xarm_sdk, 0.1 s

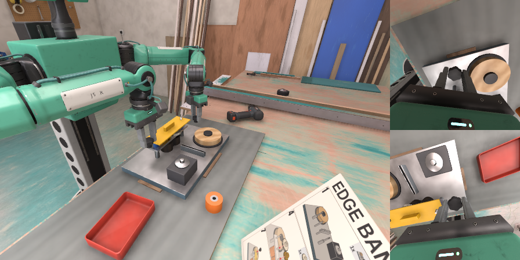R 509 -106 970, 0 -1 -100, -7 -100 1, 34. L 502 237 901, 0 0 -100, 89 -45 0, 34. Base. Camera 891 -487 1317, -41 75 -51, 88 48 -1
right.set_servo_cartesian([508.9, -105.9, 970.4, 179.7, -0.1, -4.1])
right.set_gripper_position(263)
left.set_servo_cartesian([501.7, 237.1, 901.1, -179.8, -0.2, 63.2])
left.set_gripper_position(263)
base.move(0.0, 0.0, 0.0)

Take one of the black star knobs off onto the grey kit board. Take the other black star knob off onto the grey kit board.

right.set_servo_cartesian([516.5, -119.8, 949.6, 180.1, -0.2, -28.1])
right.set_gripper_position(1)
left.set_servo_cartesian([501.8, 238.1, 878.1, -179.9, -0.2, 63.3])
left.set_gripper_position(2)
